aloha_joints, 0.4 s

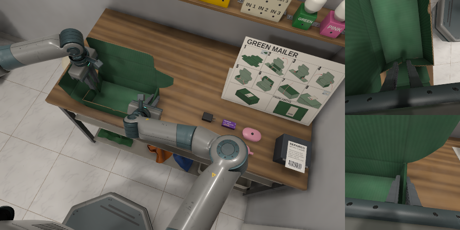R joints 94 15 -112 110 31 -77 107, 704 18 770, 79 9 -60, 10 -99 -1, 15. L joints 90 45 -84 96 90 -95 -34, 637 279 806, 1 0 -100, -100 -9 -1, 25. Torso joints 515. Base. Camera 280 -209 1659, 39 13 -91, 41 -91 5
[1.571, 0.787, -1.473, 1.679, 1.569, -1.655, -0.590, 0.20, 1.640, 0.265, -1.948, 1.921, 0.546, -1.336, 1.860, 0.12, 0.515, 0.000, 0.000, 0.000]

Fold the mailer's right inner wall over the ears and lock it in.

[1.555, 0.786, -1.482, 1.672, 1.570, -1.651, -0.596, 0.22, 1.640, 0.265, -1.951, 1.902, 0.547, -1.335, 1.850, 0.06, 0.515, 0.000, 0.000, 0.000]
